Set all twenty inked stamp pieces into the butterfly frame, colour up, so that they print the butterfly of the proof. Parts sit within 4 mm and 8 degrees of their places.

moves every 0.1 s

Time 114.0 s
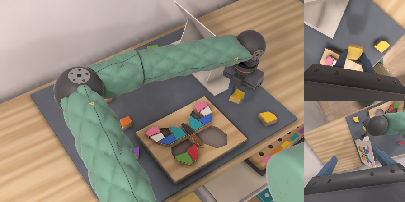C548 R588667504500600500411500454110e693608433 L568754480500600501578500438040e455684420

L459499465499549501500
L459498464500548501500
L459499464500548500500
L458498464499549500500
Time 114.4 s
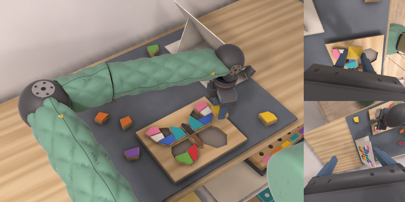C548 R588667504500600500411500454110e693608433 L548754464500600501510501401040e436683408

L459499465499548500500
L460499465499547500500
L459499465500548500500e463501464
L460498465500547501500
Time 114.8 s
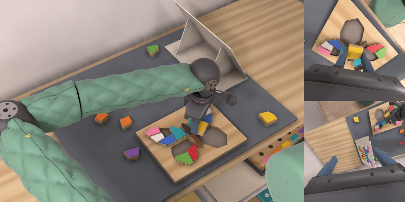C548 R588667504500600500411500454110e694608433 L534754451500600500452500412040e419684394

L462499467500545501500
L470501474499536500500
L479504482499524500500
L489507490500513500500
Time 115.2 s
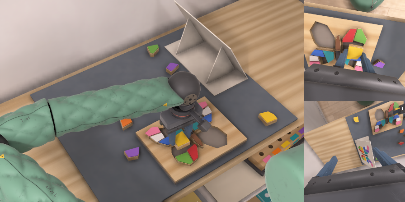C548 R588667504500600500411500454110e694609433 L519755439500600500410500455040e408685381

L496509495500506500500
L499508498
L499506499
hold
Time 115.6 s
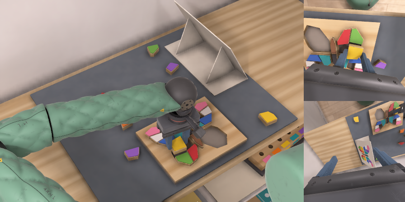C548 R588667504500600500411500454110e694609433 L517759438500600500408500460040e407687380

hold
hold
hold
hold
L500499499
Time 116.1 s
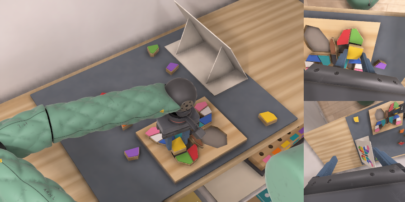C548 R588667504500600500411500454110e694609433 L517759438500600500408500460040e407687380

L501499499
L501500499
hold
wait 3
L499499499
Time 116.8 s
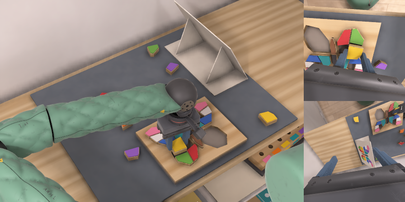C548 R588667504500600500411500454110e694609433 L518759438500600500408500460040e407688380

L499501499
L499503499
L500504499500501501500
L502503498
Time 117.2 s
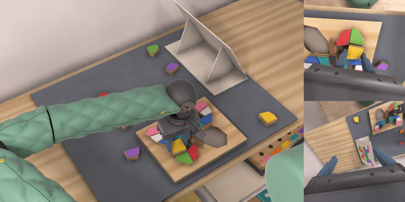C548 R588667504500600500411500454110e694609433 L518761438500600500408500461040e407689380

L503503498500500500500
L502504498e502502503
L500504499
L499504499
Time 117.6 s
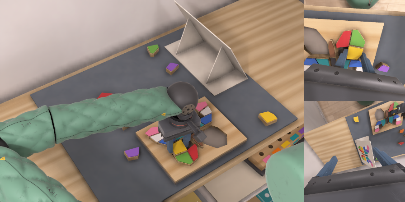C548 R588667504500600500411500454110e694608433 L518763438500600500408500461040e408688381

L499504499
L499502499
hold
hold
L499499498500500500510
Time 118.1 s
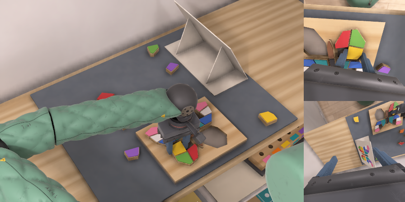C548 R588667504500600500411500454110e694608433 L518764438500600500408500461040e408690381

L499499498500500500505
hold
hold
hold
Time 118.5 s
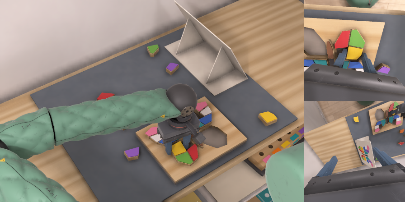C548 R588667504500600500411500454110e694608433 L518764438500600500408500461045e408690381

hold
L500498499
L500495499
L500490499
L498484500500498500500
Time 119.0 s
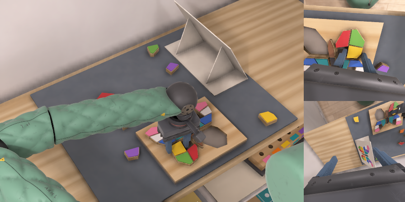C548 R588667504500600500411500454110e694608433 L518763438500600500408500461045e408689381

L494481503500494500497
L483484508500484500500
L473489514500473500500
L463493520501462500500
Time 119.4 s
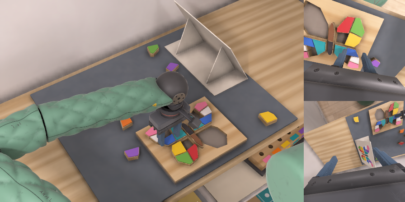C548 R588667504500600500411500454110e694608433 L510756443500600499424500436045e405686377

L456497523501456500500e489499482
L453499525500453500500
L453498526500452500500
L453497526501451501500
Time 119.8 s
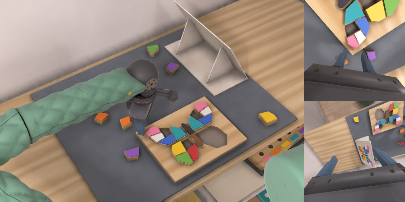C548 R588667504500600500411500454110e694610433 L491756454500600499481500402042e400686369

L453499525501451501500e493502489
L453499526501452500500e495501492
L453499526500453500500e498502497
L456501523500455500500e498504497
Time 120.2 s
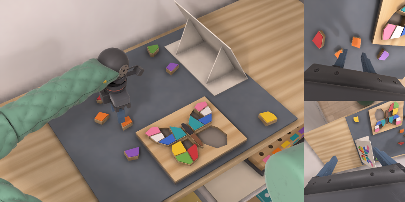C548 R588667504500600500411500454110e694609433 L471756465500600499549499413042e397686364

L460503521501459501500
L469506516501469501500
L480508510500480500500
L490509504500489500500
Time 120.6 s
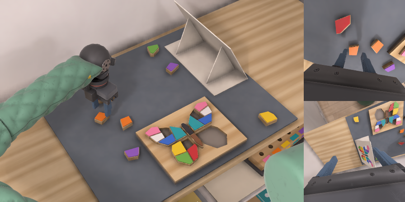C548 R588667504500600500411500454110e694609433 L459760472500600500580499440042e396687363

L497507501
L500503499
hold
hold
L500503499
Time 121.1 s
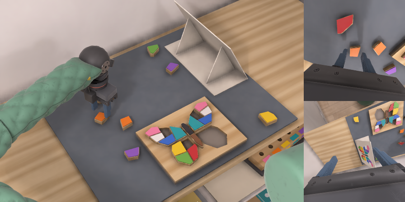C548 R588667504500600500411500454110e694609433 L459761472500600500580500441042e396688363

L500508499
L500511499
L500509499
L500506499
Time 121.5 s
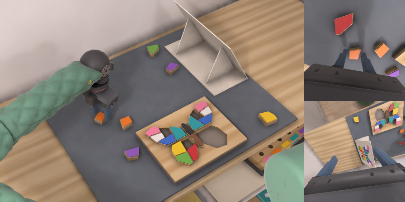C548 R588667504500600500411500454110e694609433 L459765472500600500580500441042e397691364

L500503499501500500487
hold
L500499498500500500500
hold
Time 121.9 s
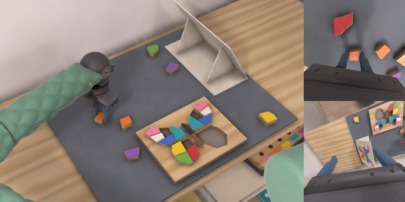C548 R588667504500600500411500454110e694609433 L459767472500600500580500441032e397691364

L500497499
L500491499
L500483499500500500496
L503474497500503500500
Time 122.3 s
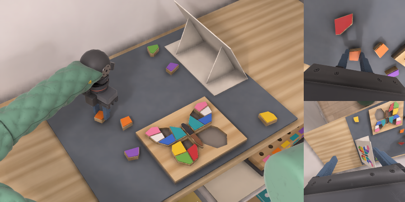C548 R588667504500600500411500454110e694609433 L459764472500600500580500441032e397690364

L508469495500508500500e503485504
L520474490500517500500
L532482485500528500500
L542492481500537500500
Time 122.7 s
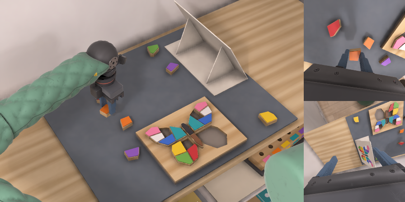C548 R588667504500600500411500454110e694609433 L467754468500600500564500423032e397684364

L548497478500543500500
L550499477500545500500
L551499477499545499500e510501518
L552499476499546499500
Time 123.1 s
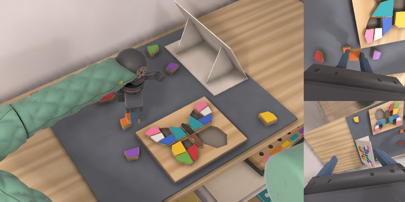C548 R588667504500600500411500454110e694609433 L488753460500600500505500400032e400684370

L551499476500546500500
L551499476500546500500
L550499477500545500500e518502526
L549499478499544500500e519500527
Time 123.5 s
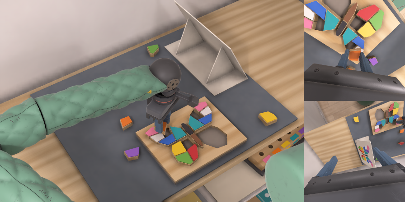C548 R588667504500600500411500454110e694609433 L510753450499600500441500419032e407684379

L546498479499541500500e520503527
L537501483500533499500e516505521
L526504487500523499500
L513507492500513500500
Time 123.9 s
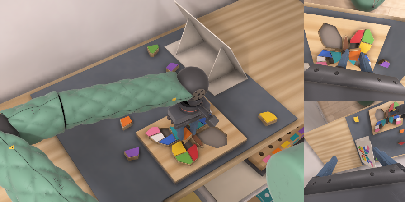C548 R588667504500600500411500454110e694608433 L526754443500600500410500456032e414685388

L504508497
L500508499
L500506499
hold
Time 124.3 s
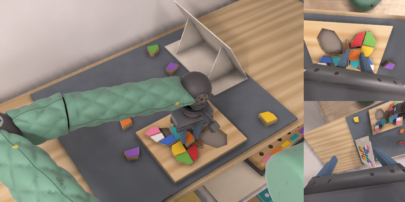C548 R588667504500600500411500454110e694608433 L527758442500600500408500460032e415687389

L500500499
hold
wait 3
L499498498
hold
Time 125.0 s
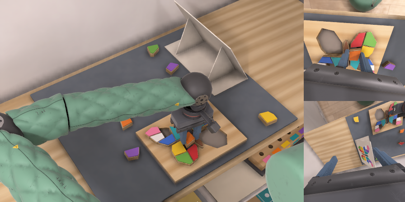C548 R588667504500600500411500454110e694608433 L527758442499600500408500460032e414687389

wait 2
L499499499
L499501499
L500503499
L500503499
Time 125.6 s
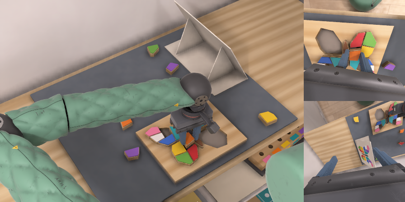C548 R588667504500600500411500454110e694608433 L527759442499600500408500460032e414687389

L500503498
L499503496
L499503495
L499502497
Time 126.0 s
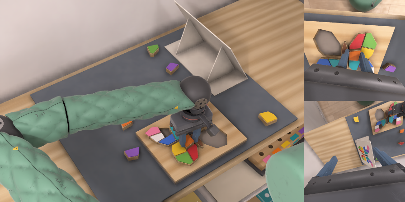C548 R588667504500600500411500454110e694608433 L527761441500600500408500460032e414688389

L500502498
hold
L499501499
L499500499
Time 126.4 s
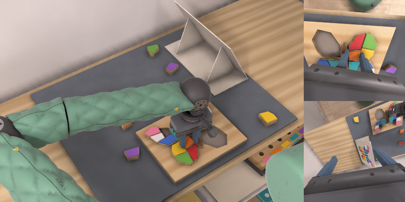C548 R588667504500600500411500454110e694608433 L527762441500600500408500460032e414689389

hold
hold
L500499499500501500510
L500499499500501500505
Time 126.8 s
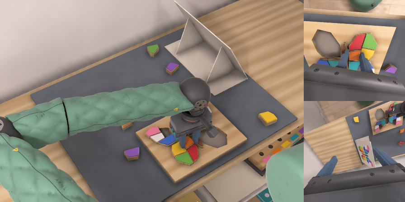C548 R588667504500600500411500454110e694608433 L527762441500600500408500460032e414689388

L499499498500500500500
hold
hold
L500500499
L500499499
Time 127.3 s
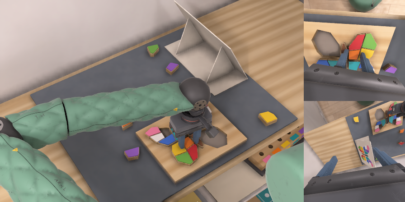C548 R588667504500600500411500454110e694608433 L526762441500600500408500460037e414689388

L500496499
L499492499
L495487498500501500500
L488486497500503500518
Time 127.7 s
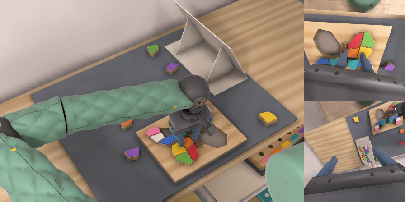C548 R588667504500600500411500454110e694608433 L525759441500600500408500461037e413688388

L472488496500507500500
L457493494500511500500
L442496493500515500500e467498454
L437499492500517500500e469500451
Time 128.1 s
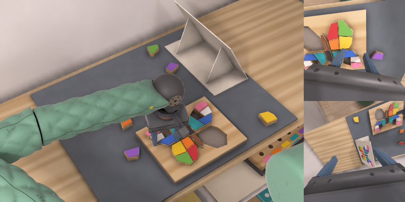C548 R588667504500600500411500454110e693608433 L506756439500600500402500478055e403686374

L438501492500517500500e470503450
L445504493500515500500e478506458
L460507495500510500500
L477511496500506500500
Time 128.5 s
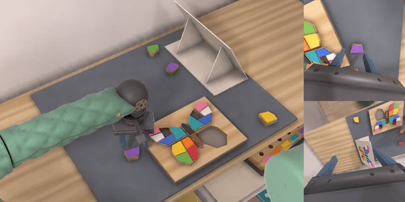C548 R588667504500600500411500454110e694609433 L486759437501600500400501497055e392688355

L489507499
L496506499500501501500
hold
hold
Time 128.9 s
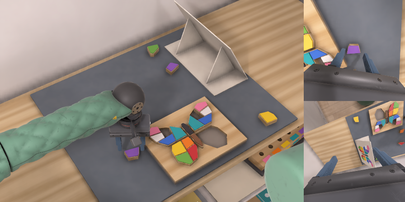C548 R588667504500600500411500454110e694609433 L484761437500600500400500499055e392689353

hold
L500502498
L500507498
L500510498
L500509499
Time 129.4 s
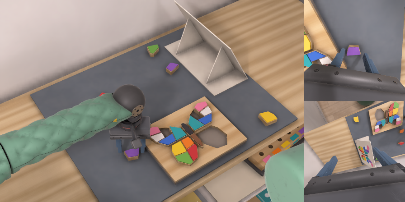C548 R588667504500600500411500454110e694609433 L484764437500600500400500498055e392690353

L500506499
L500503499500500500487
hold
hold
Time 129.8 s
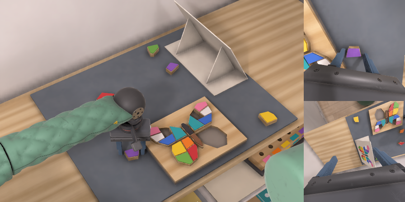C548 R588667504500600500411500454110e694609433 L484766437500600500400500498055e392692354

hold
L500498499501500500496
L500491499
L500483499500499500500
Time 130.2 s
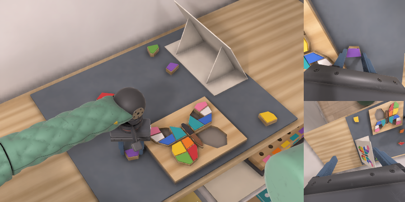C548 R588667504500600500411500454110e694609433 L484765437500600500400500498044e392691353

L502474500500496500500
L504470502500491500500e503485506
L510475506500480500500e507487514
L517483510500467499500e510491520
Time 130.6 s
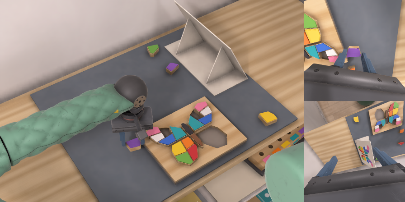C548 R588667504500600500411500454110e694608433 L486755438500600500401500483044e393685356

L522492514500457500500
L524495516500452500500
L525498517501449500500
L526500516501447500500e518500531
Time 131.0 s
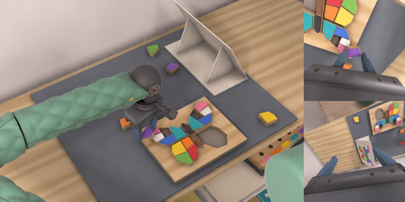C548 R588667504500600500411500454110e694609433 L496753445500600500433500425044e399684367

L526499516501448500500
L526498517500449499500
L521500513500458499500
L514504509501469500500
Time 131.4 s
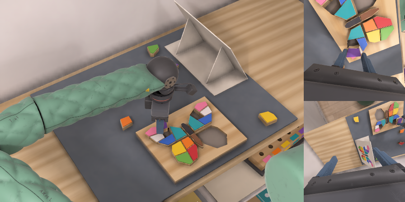C548 R588667504500600500411500454110e694609433 L507753452500600499497499400044e406684378

L508507504501482500500
L503509501
L500508499
L499506499500500500500
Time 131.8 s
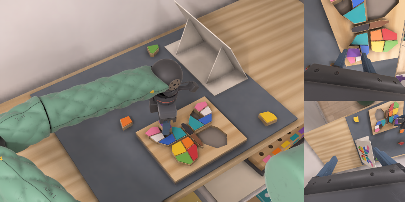C548 R588667504500600500411500454110e693609433 L509757454500600500513500401044e407686380

L500502499
L500500499
hold
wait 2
L499500499
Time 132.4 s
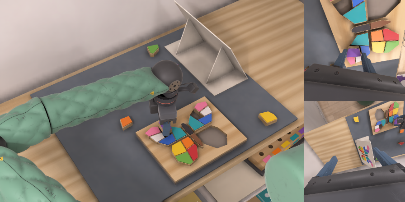C548 R588667504500600500411500454110e694609433 L509758454500600500513500401044e408686380

L499502499
L500503499e503502504
L500503499
L500503497
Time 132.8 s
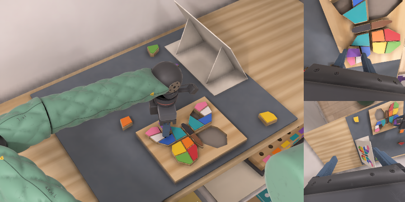C548 R588667504500600500411500454110e694609433 L509759454500600500513500401044e408686381

L500504495
L500503496
L500503497
L500502498
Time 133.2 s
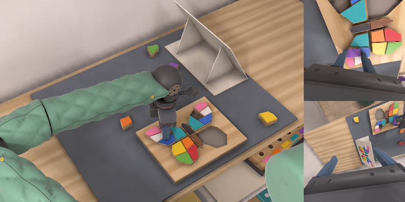C548 R588667504500600500411500454110e694609433 L509761453500600500513500401044e407687380

L499501499
L499501499
hold
hold
L500500499500500500510
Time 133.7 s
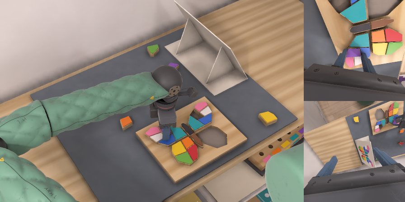C548 R588667504500600500411500454110e694609433 L509762453500600500513500401044e407688380

L500500499500500500505
hold
hold
hold
